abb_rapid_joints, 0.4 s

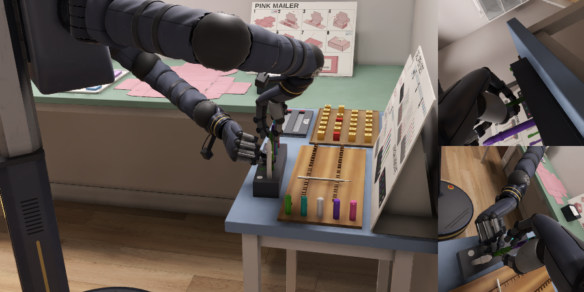R joints 85 73 -104 103 123 -60 -81, 421 -298 130, 0 0 -100, -9 100 0, 20, tips 13 30 124, 24 64 125, 7 65 125, -10 41 62, -22 40 56. L joints 45 0 -93 77 -18 -2 -17, 417 -296 67, 70 -66 -26, 68 73 0, 0, tips 16 -36 124, 16 -56 126, 7 -45 63, -11 -43 56, -22 -42 51. Torso joints 740. Base. Camera -205 -1308 615, 40 83 -39, 89 -45 -5
T_ROB_R: MoveAbsJ [84.7,73.2,-104.1,103.0,122.7,-59.9,-80.8], vmax, fine, tool0;
T_ROB_R: g_MoveTo 20.0;
T_ROB_R: Set_thumb [13.4,29.5,124.0];
T_ROB_R: Set_index [24.1,64.3,125.1];
T_ROB_R: Set_middle [6.6,64.9,125.5];
T_ROB_R: Set_ring [-9.8,40.7,61.6];
T_ROB_R: Set_little [-21.8,39.8,55.5];
T_ROB_L: MoveAbsJ [44.9,-0.3,-93.0,76.8,-17.7,-2.0,-16.9], vmax, fine, tool0;
T_ROB_L: g_MoveTo 0.1;
T_ROB_L: Set_thumb [15.8,-35.6,124.4];
T_ROB_L: Set_index [16.0,-56.2,125.8];
T_ROB_L: Set_middle [6.9,-45.2,62.6];
T_ROB_L: Set_ring [-10.5,-43.1,55.8];
T_ROB_L: Set_little [-21.8,-41.6,50.8];
Set_torso [739.7];
Set_base [0.0,0.0,0.0];

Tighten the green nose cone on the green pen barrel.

T_ROB_R: g_MoveTo 19.7;
T_ROB_R: Set_thumb [14.5,29.7,124.4];
T_ROB_R: Set_index [24.3,64.9,125.0];
T_ROB_R: Set_middle [6.6,64.9,125.6];
T_ROB_R: Set_ring [-9.7,40.5,64.4];
T_ROB_R: Set_little [-21.7,39.3,58.3];
T_ROB_L: g_MoveTo 0.0;
T_ROB_L: Set_thumb [16.9,-42.7,122.5];
T_ROB_L: Set_index [17.1,-49.1,123.6];
T_ROB_L: Set_middle [6.9,-44.8,63.0];
T_ROB_L: Set_ring [-10.3,-43.0,55.8];
T_ROB_L: Set_little [-21.4,-41.5,50.8];
